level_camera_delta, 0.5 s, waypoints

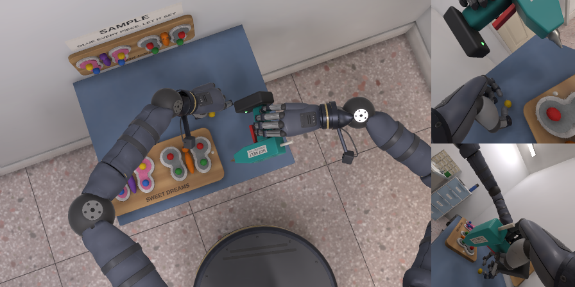R 112 1220 212, -72 69 8, -68 -69 -25, 22, tips 16 26 125, 21 64 125, 4 63 125, -12 61 122, -28 60 108. L -14 1367 284, 0 100 0, -94 0 -34, 13, tips 17 -27 106, 17 -67 108, 6 -44 74, -10 -41 66, -21 -39 60. Base. Camera 2164, 0 99 14, 100 0 0

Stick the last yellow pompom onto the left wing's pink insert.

R500499500500500500485t500534487i499483494m500492496r501495498l500499500 L499517499500500500494t501497500i501505500m500500500l500500500 B500500500
